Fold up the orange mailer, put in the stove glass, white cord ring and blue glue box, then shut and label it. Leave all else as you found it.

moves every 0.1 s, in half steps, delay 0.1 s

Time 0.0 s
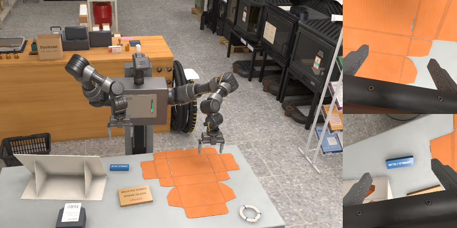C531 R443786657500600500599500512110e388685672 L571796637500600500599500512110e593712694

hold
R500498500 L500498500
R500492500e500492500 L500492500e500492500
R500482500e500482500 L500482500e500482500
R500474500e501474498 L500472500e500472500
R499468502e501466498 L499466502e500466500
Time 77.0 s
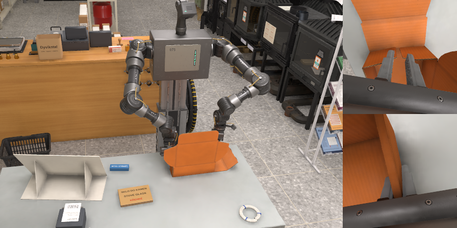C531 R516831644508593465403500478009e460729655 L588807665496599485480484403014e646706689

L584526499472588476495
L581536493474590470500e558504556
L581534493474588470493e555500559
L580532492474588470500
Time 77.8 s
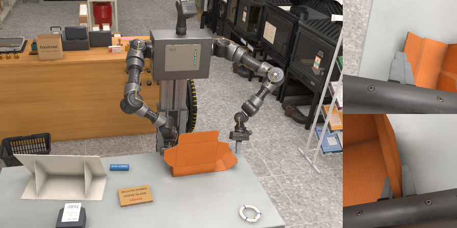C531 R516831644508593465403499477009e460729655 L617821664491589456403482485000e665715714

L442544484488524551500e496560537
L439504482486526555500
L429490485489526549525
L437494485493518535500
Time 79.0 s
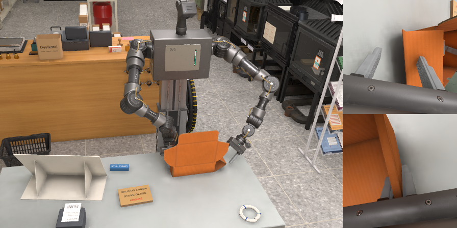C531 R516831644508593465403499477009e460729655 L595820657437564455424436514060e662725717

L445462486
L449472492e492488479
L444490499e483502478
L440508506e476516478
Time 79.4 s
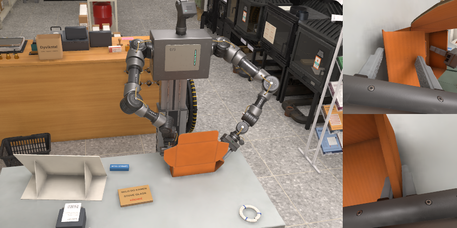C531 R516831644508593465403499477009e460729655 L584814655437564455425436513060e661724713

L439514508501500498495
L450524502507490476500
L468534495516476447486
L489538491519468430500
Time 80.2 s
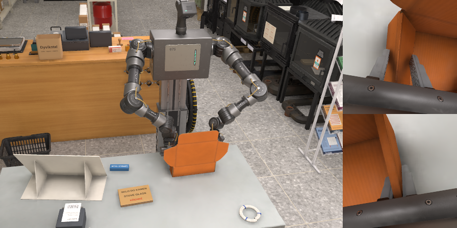C531 R516831644507593465403499478009e460729655 L575822655496590456402487484027e631726688

L510520495506492483490
L514520497504496493490
L514518497501500498490
L510514495500500500491
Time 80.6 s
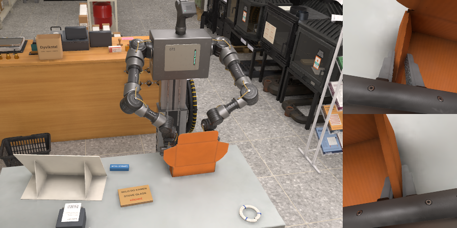C531 R516831644507593465402499478009e460729655 L576824655509591459402500478017e626728686

L508518495
L506526494
L506534494
L504538493
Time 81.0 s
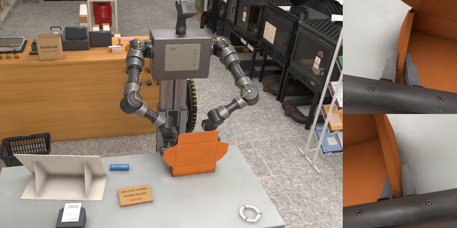C531 R516831644507593465402499478009e460729655 L577826655509590458402500478012e626729687

L503536495502500501496
L503532495
R502524492 L502530497
L502532497
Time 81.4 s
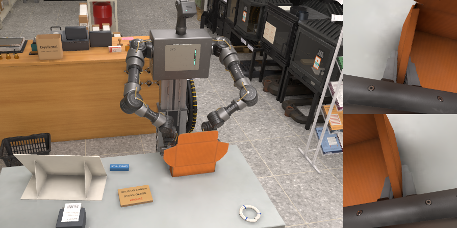C531 R516831644507593465402499478009e460729655 L577829655510591459403500477010e625730687

L500532496
hold
hold
hold
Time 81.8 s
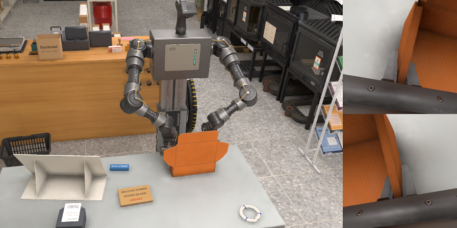C531 R516831644507593465402499478009e460729655 L577830656509592461403500477010e625731687

hold
L501526494
L501528494
L500530496
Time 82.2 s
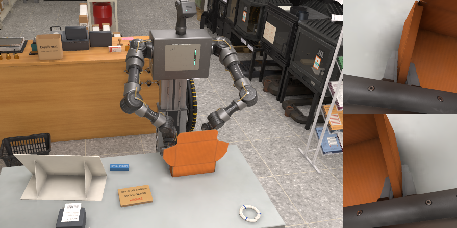C531 R516831644507593465402499478009e460729655 L577830656509592462403500477010e625731687

hold
L501532494
L501532494
L500534493
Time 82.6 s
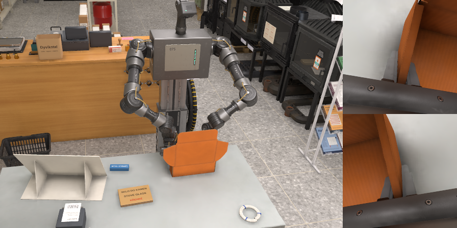C531 R516831644507593465402499478009e460729655 L577830656509592463403500477010e625731687

hold
L500536493
hold
hold
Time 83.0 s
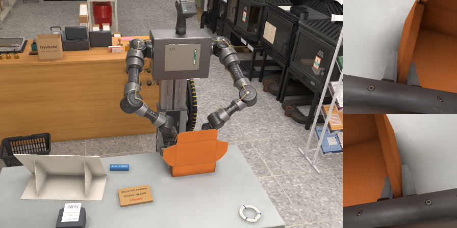C531 R516831644507593465402499478009e460729655 L577831656509593464403500477010e625731687

L501536491
hold
L501536494
L501538494
hold
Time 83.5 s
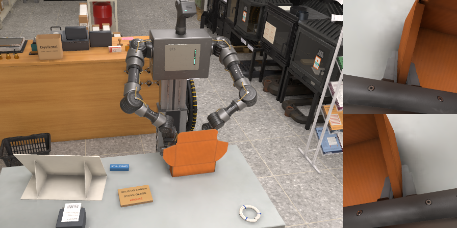C531 R516831644507593465402499478009e460729655 L577831656508593464403500477010e625731687

L501540494
hold
hold
hold
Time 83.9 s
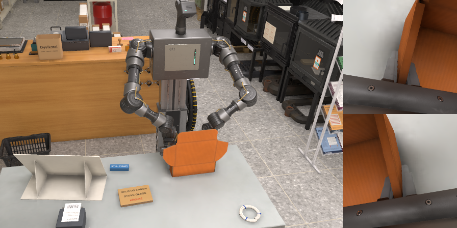C531 R516831644507593465402499478009e460729655 L577831656508593465403500477010e625731687

hold
R503514488486500496521 L502522489485502498520
R504506481 L503506488
R504500481 L503498488
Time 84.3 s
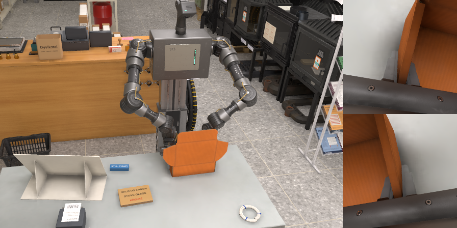C531 R516831644507593465402499478009e460729655 L577831656508593465403500477015e625731687

R502490485486500496522 L503490490486502496511
R496460507e489480491 L499460509e508482495
R493422524492500498504e486464485 L496422526494500499504e512468488
R489398533e489452479 L494398536e510458483
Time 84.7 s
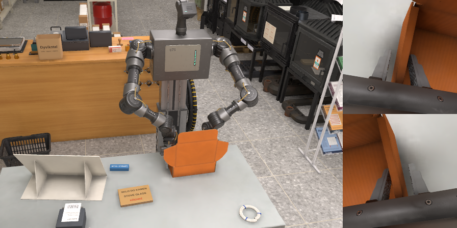C531 R516825643509591461403500478037e458725653 L577825657509591460402500478037e627727686

R483398532500500500508e496450479 L502396536500500500508e502448478
R476396516503500502500e497434475 L512396526503500499500e498416464
R471400501505500503505e500406469 L524400514505500499505e497382454
R473414495505502503500e502398473 L528414508507498500500e497374458
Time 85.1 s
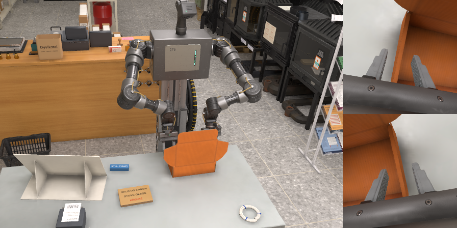C531 R512804649510591461403500477050e456711648 L578803663508591460402499479050e628711680

R474430496505502503500e503402479 L525430508507498500500e502396473
R486460501e506440487 L516460508
R493482500
R499500502502500501500
